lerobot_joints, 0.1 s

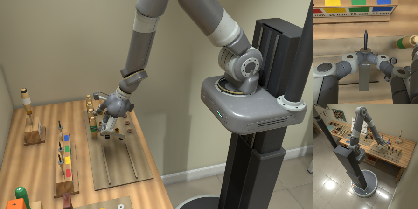R joints -2 36 -26 134 -41 -28 139, 535 -164 988, 47 -9 -88, -13 -99 3, 2, tips 0 -15 175, 30 102 174, 0 10 178, -30 95 176. Torso joints 916. Base. Camera 631 819 1721, -26 -80 -54, -95 31 1
{"j1.pos": -2.4, "j2.pos": 36.2, "j3.pos": -26.2, "j4.pos": 133.7, "j5.pos": -40.7, "j6.pos": -27.6, "j7.pos": 138.5, "grip.pos": 1, "thumb_x.pos": 0.0, "thumb_y.pos": -14.7, "thumb_z.pos": 174.6, "index_x.pos": 30.3, "index_y.pos": 101.6, "index_z.pos": 174.2, "middle_x.pos": 0.0, "middle_y.pos": 10.4, "middle_z.pos": 177.6, "ring_x.pos": -30.3, "ring_y.pos": 95.0, "ring_z.pos": 175.9, "t1.pos": 916.3, "forward.pos": 0.0, "left.pos": 0.0, "turn_left.pos": 0.0}

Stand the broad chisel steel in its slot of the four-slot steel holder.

{"j1.pos": -5.4, "j2.pos": 37.1, "j3.pos": -29.7, "j4.pos": 136.6, "j5.pos": -26.0, "j6.pos": -39.8, "j7.pos": 132.5, "grip.pos": 0, "thumb_x.pos": 0.0, "thumb_y.pos": 19.6, "thumb_z.pos": 153.8, "index_x.pos": 30.3, "index_y.pos": 107.5, "index_z.pos": 169.9, "middle_x.pos": 0.0, "middle_y.pos": -40.8, "middle_z.pos": 138.6, "ring_x.pos": -30.3, "ring_y.pos": 94.8, "ring_z.pos": 176.0, "t1.pos": 916.3, "forward.pos": 0.0, "left.pos": 0.0, "turn_left.pos": 0.0}
